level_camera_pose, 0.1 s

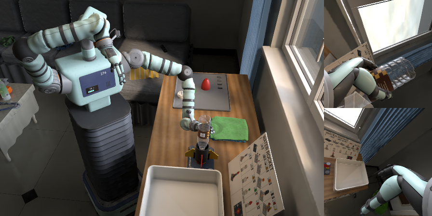R -190 598 935, 0 100 0, 54 0 -84, 81, tips 13 -10 103, 18 89 104, 3 90 105. L 197 995 1028, -15 -50 -86, -98 -2 18, 55, tips 13 -2 105, 18 -70 105, 4 -70 105. Base. Camera 1242, -1 63 77, 100 2 0
R453649484500600500554500416081t500500500i500500500m500500500 L549749507485450414402498518055t500500500i500500500m500500500 B500500500

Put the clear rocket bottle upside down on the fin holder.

L549750507485450414402498518040t500494500i500503500m500501500
